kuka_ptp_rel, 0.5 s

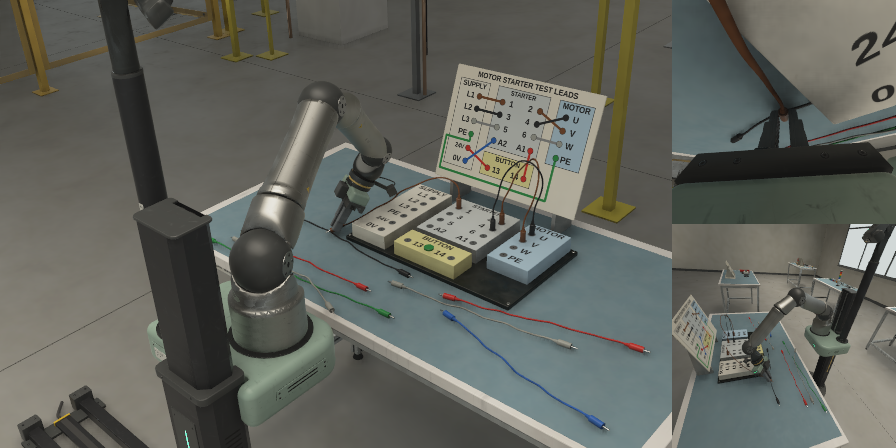R joints -25 58 -4 77 31 67 38, 521 303 864, -43 29 -86, -56 -83 0, 12. Torso joints 565. Base. Camera -710 -1002 1888, 60 63 -49, 70 -71 -7

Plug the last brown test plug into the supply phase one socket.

PTP_REL {A1 -1.39, A2 -4.56, A3 -1.27, A4 2.87, A5 -0.96, A6 -0.98, A7 2.16}
GRIP(0.0)
